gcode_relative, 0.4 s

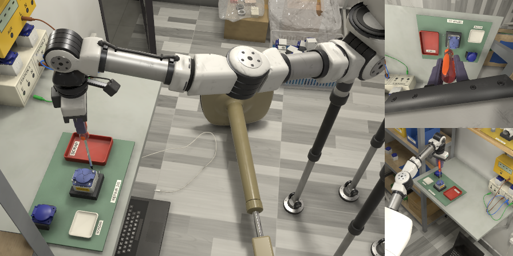R 943 -18 264, 5 -2 -100, 14 99 -1, 22. Base. Camera 883 662 1066, -18 -59 -79, -96 29 0

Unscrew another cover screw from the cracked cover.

G91 G1 X-1.8 Y-1.4 Z-0.5 A2.5 B0.3 C-46.5 S0.0
